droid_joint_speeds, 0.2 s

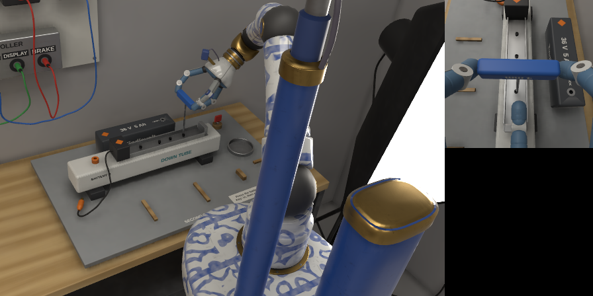R joints 24 43 -3 82 43 85 -15, 545 -48 1038, -2 74 -67, 89 -29 -35, 68, tips 0 -52 146, 43 27 146, -20 12 142. Torso joints 581. Base. Camera -475 548 1797, 65 -46 -61, -50 -86 11

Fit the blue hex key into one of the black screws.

[0.00, 0.00, 0.00, 0.07, 0.01, -0.06, -0.08, 0.63, 0.000, 0.000, 0.000, 0.000, 0.000, 0.000, 0.000, 0.000, 0.000, 0.000, 0.000, 0.000, 0.00]
